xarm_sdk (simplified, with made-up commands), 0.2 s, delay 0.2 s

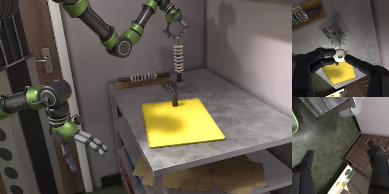R 304 -237 904, 57 -6 -82, 82 -7 57, 126, tips 0 -75 146, 12 74 147, -12 74 147. L 486 630 1104, 14 -1 -99, 99 -6 14, 19, tips 0 17 128, 12 -18 131, -12 -19 131. Base. Camera 699 -939 1435, -24 89 -39, 97 22 -7
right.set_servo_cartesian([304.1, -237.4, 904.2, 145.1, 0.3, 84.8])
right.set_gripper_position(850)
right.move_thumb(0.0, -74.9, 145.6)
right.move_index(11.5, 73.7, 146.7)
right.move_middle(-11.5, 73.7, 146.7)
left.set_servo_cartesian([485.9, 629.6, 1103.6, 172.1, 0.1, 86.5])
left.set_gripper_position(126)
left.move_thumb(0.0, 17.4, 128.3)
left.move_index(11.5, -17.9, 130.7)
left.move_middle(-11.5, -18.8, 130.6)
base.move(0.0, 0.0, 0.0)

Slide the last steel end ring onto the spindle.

right.set_servo_cartesian([304.2, -237.7, 904.0, 145.1, 0.2, 84.8])
right.move_index(11.5, 73.6, 146.8)
right.move_middle(-11.5, 73.6, 146.8)
left.set_servo_cartesian([482.7, 636.5, 1106.8, 172.2, -0.1, 86.7])
left.set_gripper_position(25)
left.move_thumb(0.0, 9.7, 123.7)
left.move_index(11.5, -12.4, 128.3)
left.move_middle(-11.5, -12.1, 127.7)
base.move(0.0, -0.1, 0.0)
